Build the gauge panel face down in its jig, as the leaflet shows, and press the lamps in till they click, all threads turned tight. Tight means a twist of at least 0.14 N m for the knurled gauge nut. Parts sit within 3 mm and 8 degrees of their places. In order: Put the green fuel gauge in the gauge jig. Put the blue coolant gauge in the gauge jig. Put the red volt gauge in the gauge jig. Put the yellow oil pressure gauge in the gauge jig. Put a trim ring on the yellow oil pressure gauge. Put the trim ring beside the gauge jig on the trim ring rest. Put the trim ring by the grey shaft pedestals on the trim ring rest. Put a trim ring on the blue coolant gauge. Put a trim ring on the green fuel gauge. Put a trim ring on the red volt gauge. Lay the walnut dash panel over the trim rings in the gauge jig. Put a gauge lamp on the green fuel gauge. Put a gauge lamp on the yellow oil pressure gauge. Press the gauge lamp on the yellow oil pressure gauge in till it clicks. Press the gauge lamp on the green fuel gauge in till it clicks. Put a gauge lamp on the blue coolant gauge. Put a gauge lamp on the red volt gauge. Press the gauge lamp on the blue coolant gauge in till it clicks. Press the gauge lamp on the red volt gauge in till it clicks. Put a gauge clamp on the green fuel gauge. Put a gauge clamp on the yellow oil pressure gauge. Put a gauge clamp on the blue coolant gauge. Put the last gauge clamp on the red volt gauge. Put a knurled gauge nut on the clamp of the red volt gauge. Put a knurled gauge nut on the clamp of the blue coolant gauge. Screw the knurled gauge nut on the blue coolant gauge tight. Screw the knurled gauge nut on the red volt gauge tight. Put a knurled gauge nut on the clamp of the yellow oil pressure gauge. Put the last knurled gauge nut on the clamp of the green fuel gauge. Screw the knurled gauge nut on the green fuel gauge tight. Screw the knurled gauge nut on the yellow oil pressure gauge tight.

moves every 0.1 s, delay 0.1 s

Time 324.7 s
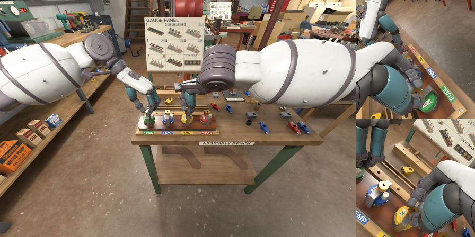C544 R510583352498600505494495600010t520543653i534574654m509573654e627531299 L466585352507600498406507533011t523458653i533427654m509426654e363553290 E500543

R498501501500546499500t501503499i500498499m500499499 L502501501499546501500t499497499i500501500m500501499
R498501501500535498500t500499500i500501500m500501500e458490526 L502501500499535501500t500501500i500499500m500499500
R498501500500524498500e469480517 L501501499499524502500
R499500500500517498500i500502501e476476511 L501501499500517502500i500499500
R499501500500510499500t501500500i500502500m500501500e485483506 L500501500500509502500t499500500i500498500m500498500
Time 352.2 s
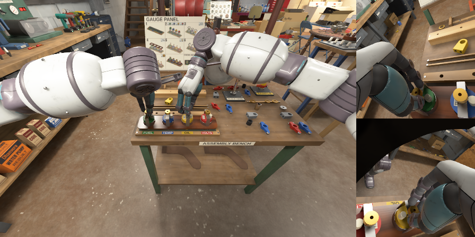C544 R510583353496600496440494421014t521541654i534575655m509574655e610541310 L467586351498600503550504413014t522460653i534427655m509425654e372546298 E500543

R500500500500507500500t501507498i499499499m500499499 L500499500500508501500t500499500i499501500m499500500
R500501500500509500500t501511497i499499499m500498498 L500501501500509500500t500495499i499503498m500501499
R501500499500522500500t501506499i500499500m500499500 L500501500499522500500t501491498i498505498m500502499
R500500498500541500500e539497475 L499500499499541500500t501491497i499505498m500503498e462496465
R501500498500551500500t501507498i500497499m500498499 L499500499500551500500t501494498i499503499m500502499
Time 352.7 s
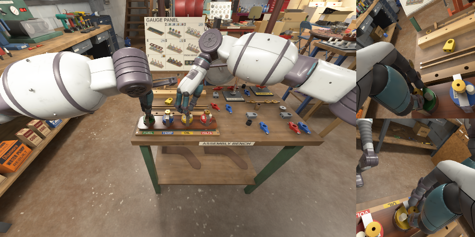C544 R510584353496600497415495447013t521542653i534576654m509575654e620541304 L467586351498600503516503401011t521458653i534428654m509427654e363545290 E500543

R500500498500550501500t501508498m499497499e544489467 L498500499500550499500t501493498
R500500498500546502500t502510497i499496499m499496498 L499501500500547499500t501492498i499505498m500503499
R500500498501542502500i499497499 L499501501500542498500
R499500498501537501500t502510497i499496499e521483480 L499501501499538498500e487498483
R499500499501534501500 L499501500499535499500i499504499
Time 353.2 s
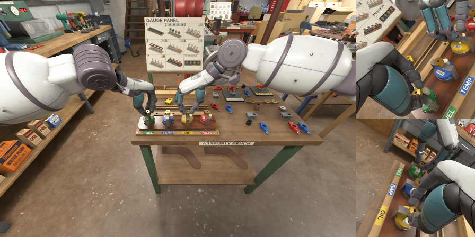C544 R510584352495600501402495518011t521543653i533575654m508574654e635535293 L467586351502600503445504416011t522458653i534428654m509426653e351545276 E500543

R499500499500534501500 L499501500499534499500
R499500499500534501500 L500501501499534499500
R498500499501533501500 L500501501499533499500
R498500499501533500500 L500501501499533499500
R498500500501535500500 L500501500499535500500e517519519
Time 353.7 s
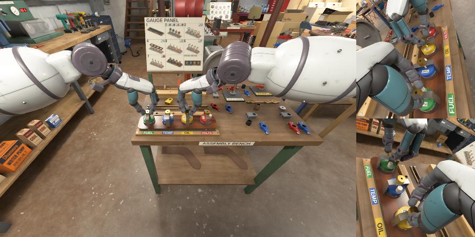C544 R510584352496600503429495571011t521543653i533574654m508573653e639529288 L467586352505600501407505463011t522458653i533428654m509427653e350546276 E500543

R498501500500538499500 L500501500499539500500
R498501500500541499500 L500502501499542501500
R498501501500546499500e463495531 L501502501499546501500
R498501501500551499500 L501501501499551501500
R498500501501550498500t500505499i500498500m500498500e448496537 L501501501499549501500t500495499i500502500m500501500e543500539
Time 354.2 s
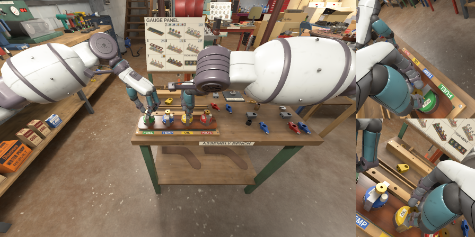C544 R510583352498600504496496600010t521543653i533574654m508573653e629528298 L467586352506600498407506536011t522459653i533428654m509427653e362553288 E500543

R498501501501540498500t500501500i500499500m500499500e453495530 L501501501499540502500t500499500i500501500m500499500
R499500501500528498500t500499500i500501500m500501500e464486520 L501501500499528502500t500501500i500499500
R500500501500519498500e474476512 L501501499499519502500m500499500
R500500501500512498500i500502500m500502500e482478507 L501501500500512502500i500498500m500498500
R500500500500506499500t501500500i500502500 L501501500500506502500t499500499i500498500
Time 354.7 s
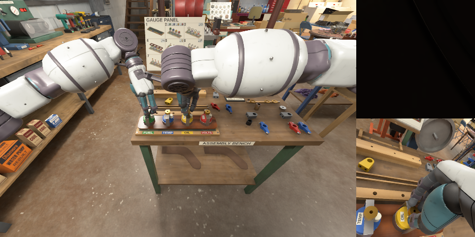C544 R509583352502600505550495586014t520540653i534575654m508574654e610523310 L467585352505600494441507580015t523462653i533427654m509426653e378553301 E500543

R500501500 Lt499499499
hold
Rt501501499 Lt498498500
R500498500500489500500t501501499i500499500 L499498500501489501500
R501493500500466500500e537493478 L499494499501466501500
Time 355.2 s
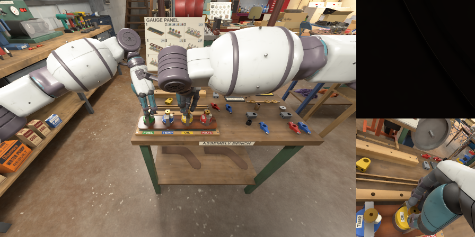C544 R509583352502600505548495587016t521540653i534576654m508576654e609520310 L467585352503600495439506579017t522462653i533425654m509424653e378553302 E500543

R502490499500449500500e554496465 L499492498501449500500t498497499e455497464
R502492497501445500500e557503461 L499493497501445499500t500499499e452495458
R502497498501448501500t500499500i500501500e550509463 L499497498501448499500t501500500i500498500m500499501e457494459
R502500501500454502500m500501500e539506468 L499500500501454498500t501501501i500497500
R502500502500460502500t500498501i500502501m501502501e529499474 L500501500501460498500t500502501m500499501
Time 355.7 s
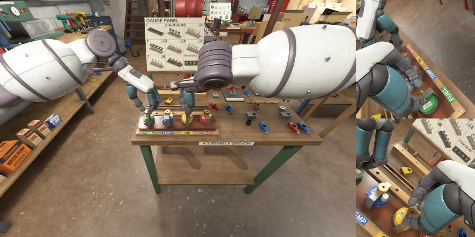C544 R510581352499600505463495593016t521540652i534576654m508576654e632520294 L467583352504600499400504502017t521461653i533424654m509424654e358550284 E500543

R502499501500463502500 L500500500501463499500m500499500
R501499500500465501500i500501500 L499499499501465499500
R502500501500466501500 L500500499501466499500
R501500502499467501500 L500501500501467499500
R501500503499468501500 L500500500502467499500
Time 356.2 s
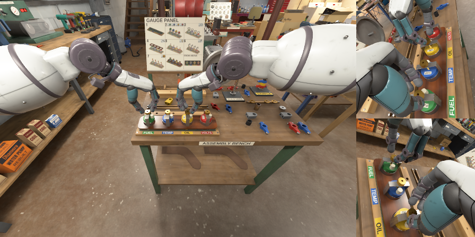C544 R510581352497600504418495558019t521538653i534578654m509578655e638521288 L467583351504600501415504447019t521462653i533422654m509423654e351547276 E500543

R500500502499466501500e493532510 L500499500502466500500
R500500501500464501500 L500500500501464500500
R501501502499463501500 L501500500501463500500
R500500503499460500500 L501499500501459500500
R499501502499455499500 L501499500501454500500
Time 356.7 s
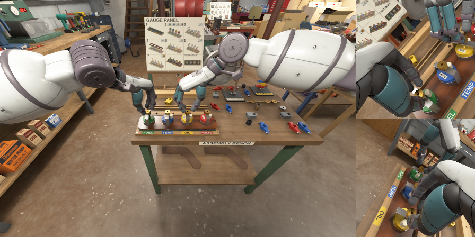C544 R510580352494600501400494498019t521538653i534578654m509578655e634533293 L467583351502600503463504407019t521462653i533422654m509423654e351546277 E500543

R499502501500450499500e457512533 L501501501501449501500e537503542
R499507502500444499500 L502506501500444501500
R499510502499446499500t500502500i500498500m500498500e447505534 L502509501501447501500t500498500i500502500m500501500e552507546
R498508501498468499500t500505500i500496500m500495500 L502508500501468502500t500495500i500505500m500504500e533501529
R499502500499491499500t500505500i500495500m500495500 L500501500501491503500t500495500e512491511
